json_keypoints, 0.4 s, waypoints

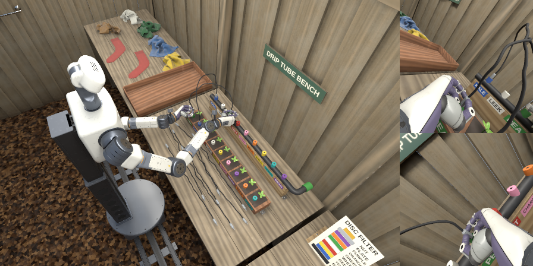R 780 -49 995, 67 71 -18, 71 -70 -8, 0, tips 18 36 105, 19 57 107, 7 45 63, -10 43 55, -22 42 50. L 595 104 925, 85 -46 -26, -49 -87 -5, 0, tips 23 -39 106, 18 -59 109, 7 -45 63, -10 -44 56, -22 -42 50. Base. Camera 95 -919 2204, 28 53 -80, 88 -48 -1
{"right": {"points": [699.1, -134.9, 1016.9, 773.0, -42.2, 995.5, 787.3, -56.1, 993.9], "thumb": [17.8, 36.4, 105.0], "index": [18.8, 56.8, 107.5], "middle": [6.5, 45.0, 62.8], "ring": [-10.2, 43.5, 55.4], "little": [-21.9, 41.7, 50.3]}, "left": {"points": [492.9, 159.8, 955.7, 589.8, 95.7, 924.2, 599.6, 113.1, 925.3], "thumb": [22.9, -38.6, 105.8], "index": [18.0, -58.6, 109.5], "middle": [6.8, -44.8, 62.8], "ring": [-9.9, -43.6, 55.5], "little": [-22.5, -42.3, 50.3]}, "base": [0.0, 0.0, 0.000]}

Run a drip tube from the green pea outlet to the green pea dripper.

{"right": {"points": [699.4, -134.2, 1006.9, 773.2, -41.7, 984.6, 787.5, -55.7, 982.9], "thumb": [20.7, 59.5, 93.0], "index": [25.8, 30.9, 81.7], "middle": [6.5, 44.9, 62.9], "ring": [-10.4, 43.6, 55.2], "little": [-21.4, 41.6, 50.5]}, "left": {"points": [493.4, 160.0, 954.6, 590.2, 95.8, 923.0, 600.0, 113.2, 924.0], "thumb": [20.8, -53.0, 95.9], "index": [23.0, -38.3, 96.5], "middle": [6.8, -45.8, 60.8], "ring": [-11.1, -43.8, 54.8], "little": [-21.6, -42.5, 50.1]}, "base": [-0.1, 0.1, 0.000]}
